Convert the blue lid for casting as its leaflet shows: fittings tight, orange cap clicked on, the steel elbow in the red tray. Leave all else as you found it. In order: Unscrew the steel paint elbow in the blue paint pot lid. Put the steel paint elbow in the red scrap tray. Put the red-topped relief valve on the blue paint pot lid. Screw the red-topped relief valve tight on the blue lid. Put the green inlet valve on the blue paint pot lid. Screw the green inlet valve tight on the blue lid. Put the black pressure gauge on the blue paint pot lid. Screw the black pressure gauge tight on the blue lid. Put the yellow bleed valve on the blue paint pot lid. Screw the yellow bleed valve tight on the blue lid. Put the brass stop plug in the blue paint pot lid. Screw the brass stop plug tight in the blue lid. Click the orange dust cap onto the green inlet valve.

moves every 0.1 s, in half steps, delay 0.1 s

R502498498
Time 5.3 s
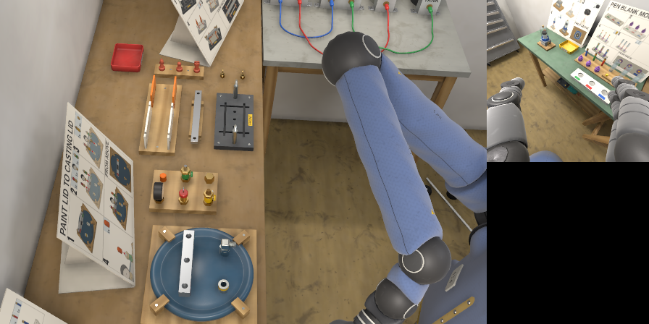C550 R544781338438559448435500576152t500408677i515590678m485590678e568695481

B503497502
B510489508
R500500500 B520479515
B530470522
B537464526
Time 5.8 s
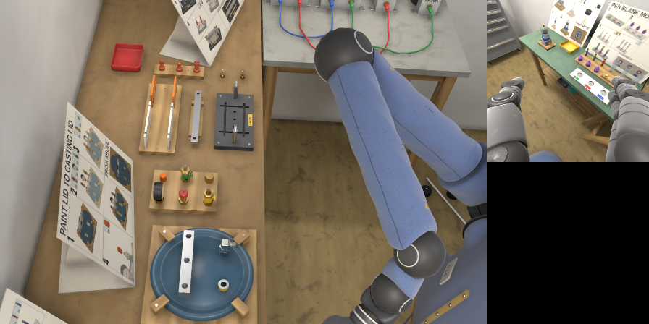C550 R543781342440559446433499574152t500408677i515590678m485590678e563695485

B541459530
B542458531
B540460530
B536464526
B529471521
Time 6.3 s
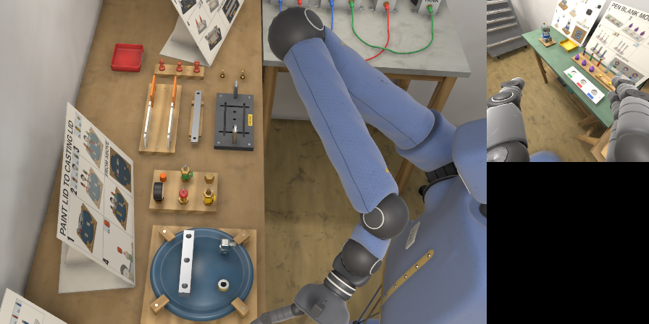C550 R535781356447559440425500566152t500408677i515590678m485590678e541695499

B520480514
B509490506
hold
hold
hold
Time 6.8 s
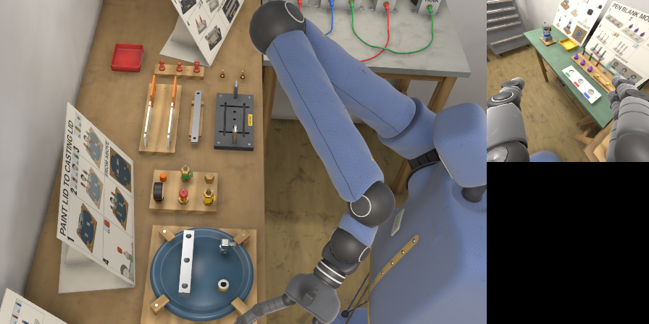C550 R533781359449559438423500564152t500408677i515590678m485590678e531695503

hold
hold
hold
hold
hold
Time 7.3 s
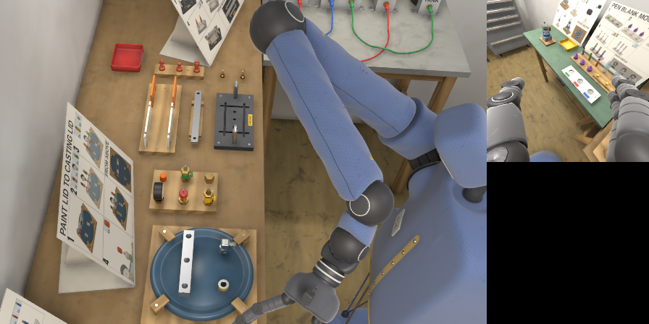C550 R533781360449559438423500564152t500408677i515590678m485590678e531695504

hold
R499500508497508490500t500503500i500497500m500497500
R495504523492520479500t500512500i500489500m500489500
R491508543484536462500i500489500m500489500
R487510560476552448500t500510499i500489499m500489499
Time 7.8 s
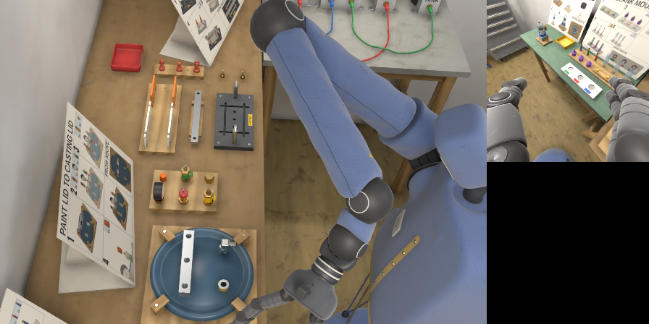C550 R532782364449562441431511571144t500416677i515582679m485582679e531695506

R482512568473564443500t500508499i500490499m500490499
R480514573473570441500t500507500i500489500m500489500e506508554
R480514577473576441500t500506500i500488500m500488500
R481514579473580443500t500506500i500488500m500488500
R481514579474584447500t500507500i500488500m500488500
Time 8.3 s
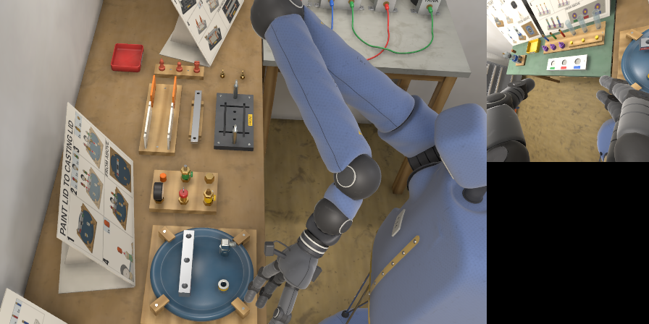C550 R527786384453575454502554584115t500428677i515565678m485565678e532698521

R481516579476586448500t500508500i500488500m500488500
R480516577479588452500t500508500i500488500m500488500e511502541
R478516577479590456500t500509500i500488500m500488500e512502539
R479514579479594460500t500509500i500488500m500488500e510506539
R479514581480596462500t500510500i500488500m500488500e506512540
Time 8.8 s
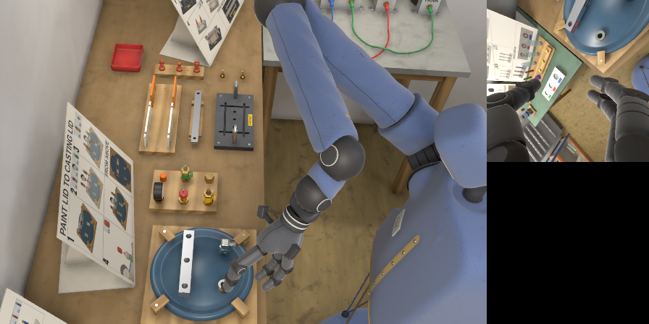C550 R521791406458586471580550533085t500440677i515547678m485547678e534700533

R480514577482592466500t500509500i500488500m500488500e508510537
R480514573484590468500t500511500i500488500m500488500e536470538
R482514570486590467500t500512500i500495500m500495500e558444534
R482510570486590467500t500512500i500496500m500496500e562444533
R480512571488590467500t500512500i500498500m500498500e542472534
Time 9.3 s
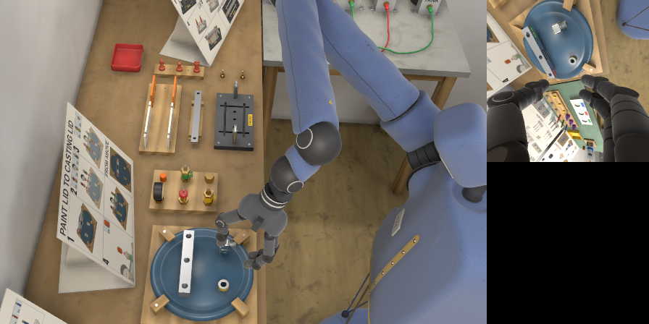C550 R516795428470595488584520450054t500456677i515533678m485533678e542696544

R476512577490596467500t500502500i500497500m500497500e538478532
R476516577494598466500t500511497i500490498m500490498e521494528
R480514571498592468500t500503500i500499500m500499500e520490518
R484510556501574474500t500512497i500493498m500493498e515492510
R490504537504552481500t500500501i500505501m500505501e503502506
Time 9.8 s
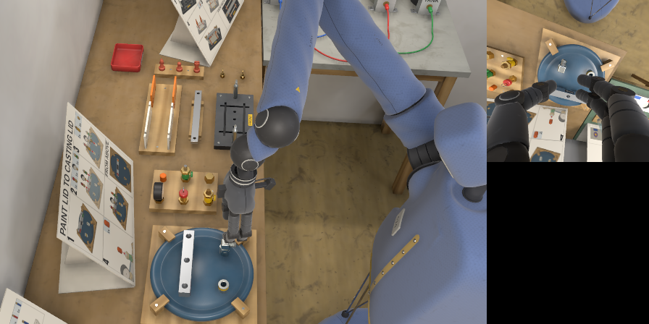C550 R511800449494600498517499402036t500468676i515527677m485527677e551690552

R494502521503528490500i500504501m500504501e494508503
R499500506502510496500e496506500
R502498498502502500500
hold
hold
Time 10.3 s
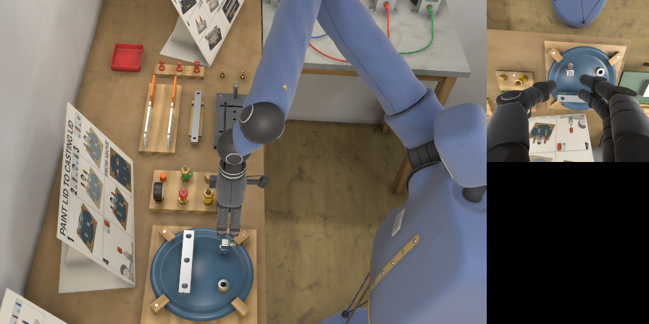C550 R510801453500600500499500400039t500469676i515530678m485530678e552690552

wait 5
R504496496
hold
hold
hold
R502512496t500501500i500498500m500498500
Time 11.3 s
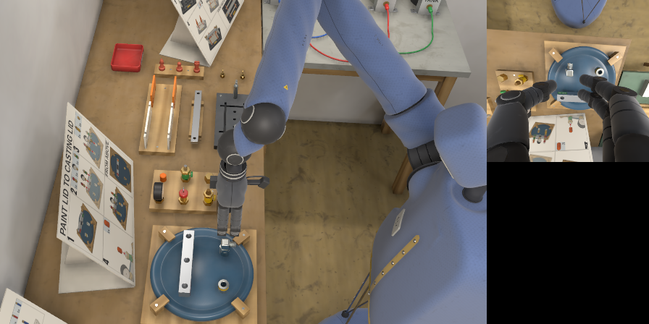C550 R510800452500600500499500400039t500468676i515530678m485530678e552690552

R503530494500498500500t500505499i500495499m500495499
R505560491500496500500t500502500i500498500m500498500
R505582491500494502500t500506499i500495499m500495499e461542496
R505588491t500499501i500501501m500501501e459546495
R505578491500498500500i500502500m500502500e463544496
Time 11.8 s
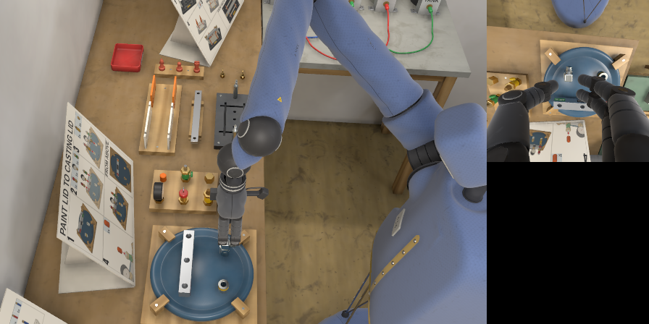C550 R510813451500600500502500400032t500472676i515527678m485527678e546696551

R506558495500498500500t500497501
R504536500
R502514498
hold
R502498498
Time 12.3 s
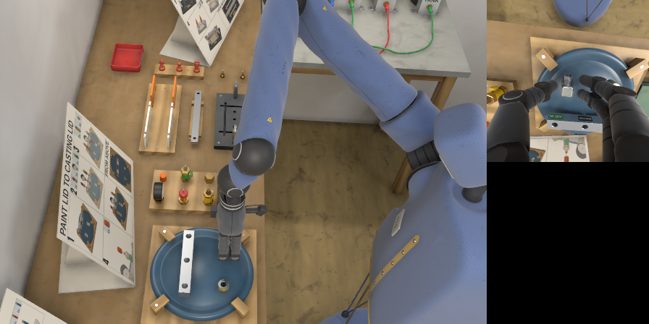C550 R511827451500600500503500400036t500471677i515529678m485529678e539704550

hold
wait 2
Rt500505500i500496500m500496500
R502498498500498500500
Rt500505500i500496500m500496500
Rt500505500i500496500m500496500
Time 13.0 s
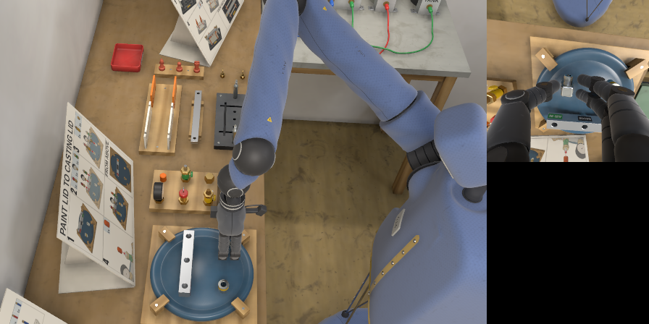C550 R511827451500600500504500400028t500475677i515526678m485526678e539704550

R502498498500498500500t500505500i500496500m500496500
Rt500505500i500496500m500496500
R502498496500498500500t500500499i500496500m500496500
R502498496500492500500t500499499i500496500m500496500
R500498498500458502500i500496500m500496500
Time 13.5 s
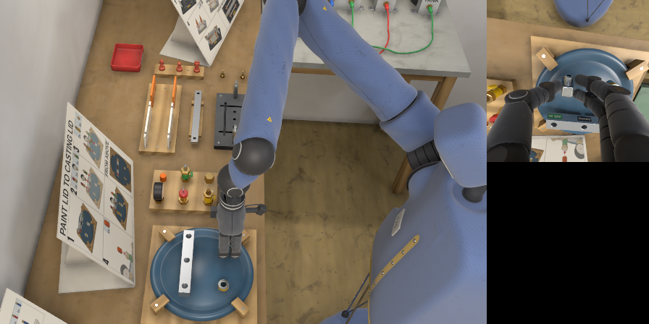C550 R511827451500600500506500400020t500477677i515520678m485520678e539704550

R500496502500424502500i500496500m500496500e510486499
R500496502500408500500i500499500m500496500
R500498504502404500500t500500501i500498499m500496500e510484497
R501500506502402500500t500501500m500496500
R496498502500402502500t500501500i500494498m500499500e509486495
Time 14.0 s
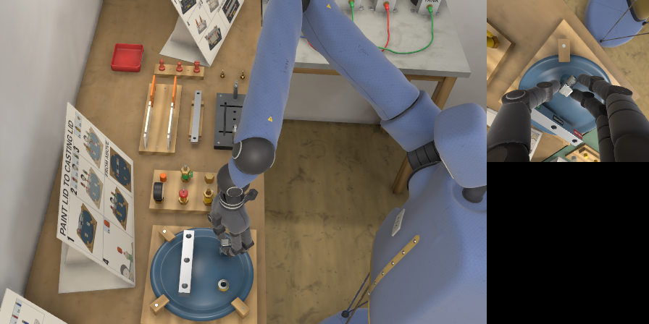C550 R511827451500600500571500430025t500474677i515527680m485515678e541700549

R494498501500402502500t500510496i500489496m500494497
R494498499500402502500t500522491i500481493m500485493e507486491
R496498498500402500500t500532485i500472489m500478489
R495498494500402502500t500532485i500472489m500477489e509482487
R495496492500404502500t500531486m500478490
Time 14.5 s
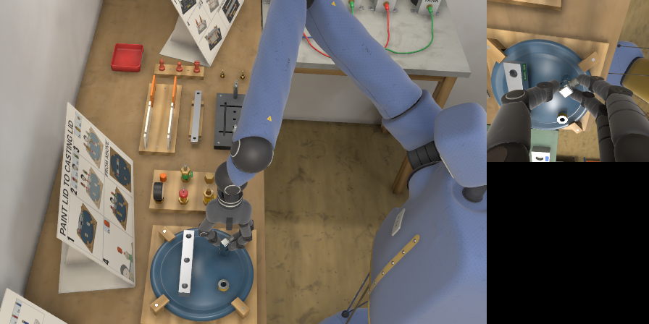C550 R510827453501600500599499513022t500476676i515525679m485515677e544696547

R497496490500404502500m500477490
R497496488500402502500t500528487e507484487
R499496488500402502500e508480483
R500496486500402500500e508482485
R502496486498402500500e509484487
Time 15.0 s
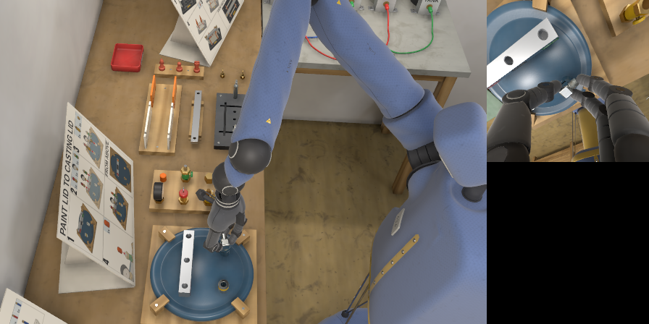C550 R508827452500600501551499586020t500477676i515525679m485515677e546690543

R504496485498402500500e509484487
R506496485498404502500e507484487
R509496487500404500500e509484487
R511496487500404500500e509486487
R511496489498404500500e511486489
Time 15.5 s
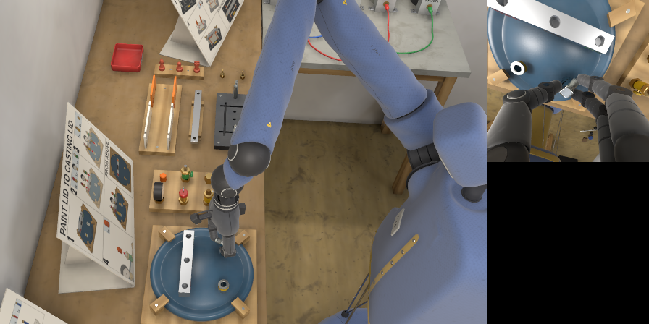C550 R507827451500600501464499593020t500478676i515525679m485516678e548685537

R511496491498402500500t500526488i500473490m500475489e511484491
R513496492500400498500e511484489
R513496494500404498500e511484489
R512496497500414498500
R512496497500430500500
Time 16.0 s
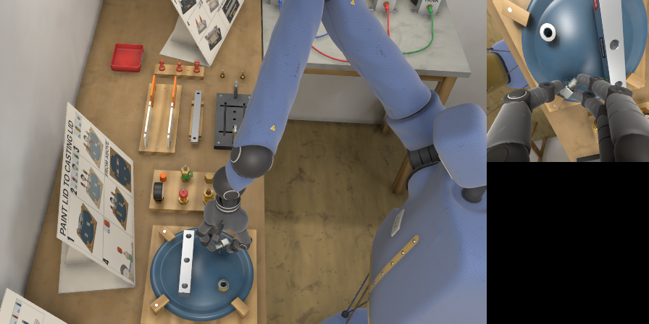C550 R508827449500600500404499529019t500479675i515525679m485516678e552679532

R510496499500462500500m500474488
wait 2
Rt500523489i500475490m500475488
Rt500512495i500488496m500487495
Rt500499500i500500501m500500501
R506494501500502498500t500498500i500501500m500501500
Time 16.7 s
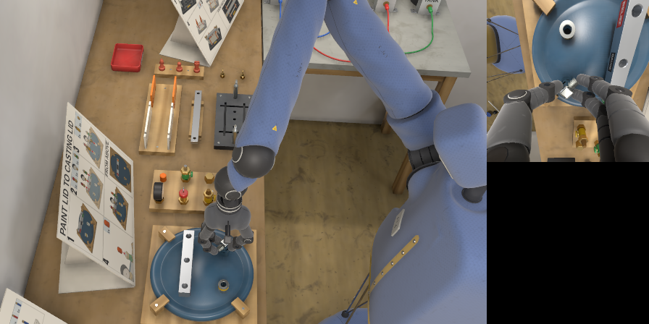C550 R509827449499600500400499505019t500479675i515525679m485516678e553678531

R506490501500506498500t500497500i500502500m500502500
R504480500500520500500t500496500i500502499m500502499
R502468500500536500500t500494500i500501498m500507499
R500470500500564500500t500495501i500499498m500508499e508498513
R498480502500590500500t500497501i500498499e498508514
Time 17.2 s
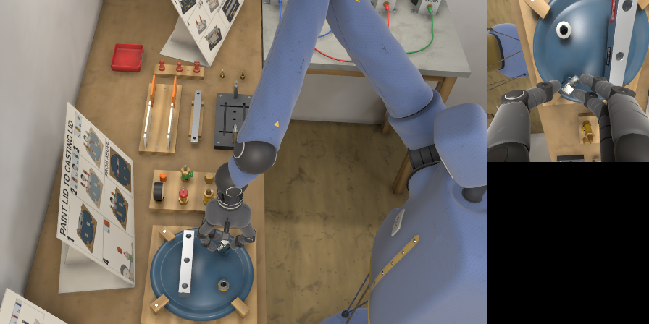C550 R509823449500600500402500519030t500474676i515530679m485522678e555677534

R498492502500598498500m500502500e488520519
R500498502500596498500i500498500e486524520
R502498502500594500500
R504498500500596500500
R504498500500596500500e486520516
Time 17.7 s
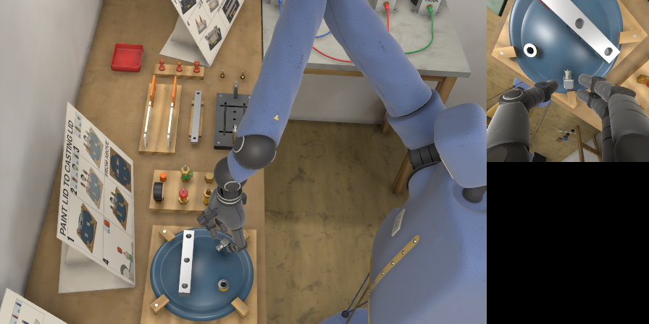C550 R509821450500600500451500587034t500471677i515528678m485528678e553681539

R502498500502596500500
R504498498500596500500
R504498496500596500500e486524516
R504498498500596500500
R504498496500594500500e489518509
